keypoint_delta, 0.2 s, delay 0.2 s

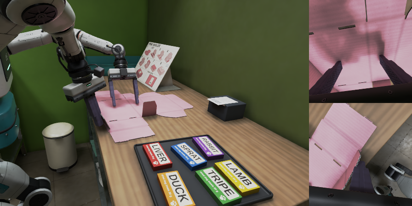R -188 326 607, 22 97 10, -57 21 -79, 0. L -122 339 844, 19 88 -43, 91 0 41, 104. Base. Camera 358, 2 37 93, 100 -5 0

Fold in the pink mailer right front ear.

R551487551477507492485503487 L500519501500502503490502504 B500500500
